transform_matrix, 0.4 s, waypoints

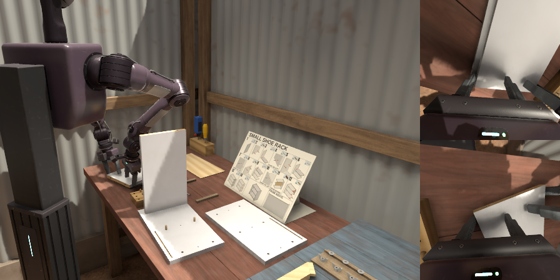R 389 2 45, 14 24 -96, 45 85 27, 66. L 427 135 45, -1 -27 -96, -7 -96 27, 66. Base. Camera -760 -897 711, 88 36 -31, 38 -92 1
right matrix: -0.882 0.452 0.137 0.389 0.472 0.849 0.238 0.002 -0.009 0.274 -0.962 0.045; gripper: 0.066
left matrix: 0.998 -0.066 -0.015 0.427 -0.068 -0.960 -0.272 0.135 0.004 0.273 -0.962 0.045; gripper: 0.066
base: 0.000 0.000 0.000

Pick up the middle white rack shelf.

right matrix: -0.880 0.453 0.144 0.393 0.476 0.841 0.257 0.017 -0.005 0.295 -0.956 0.046; gripper: 0.065
left matrix: 0.998 -0.067 -0.023 0.422 -0.070 -0.955 -0.290 0.120 -0.002 0.291 -0.957 0.046; gripper: 0.065
